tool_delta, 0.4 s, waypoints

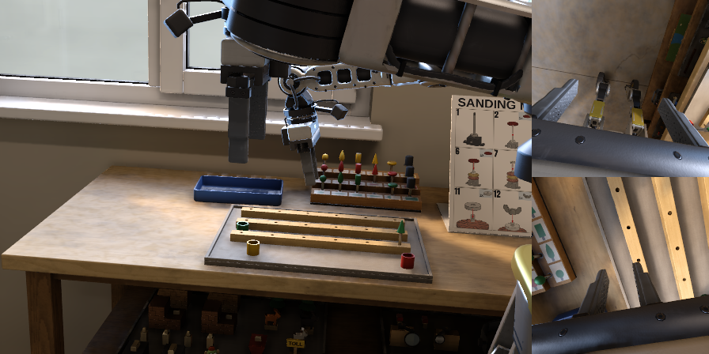R 112 406 1397, 21 98 -5, -21 0 -98, 34. L -13 188 794, 0 100 0, 16 0 99, 110. Base. Camera 502, 1 28 96, 100 -4 0

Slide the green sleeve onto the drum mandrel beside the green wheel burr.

R467539493521509424500 L500500500 B500500500
